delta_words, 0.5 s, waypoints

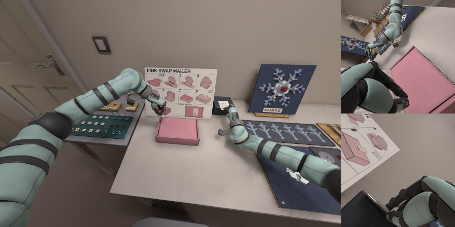R 320 459 494, 8 50 86, 5 -87 50, 0, tips 14 32 104, 23 41 105, 3 43 105. L -60 394 400, 0 100 0, -100 0 2, 0, tips 12 -33 103, 15 -43 105, 6 -37 58. Base. Camera 541, -1 70 71, 100 2 0

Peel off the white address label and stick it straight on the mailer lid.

R right 1 up 17 away 6 tipnear 1 open 1t500515494i494490495m501495498 L right 0 tipaway 0t501497500i501502499m500500500 B500500500
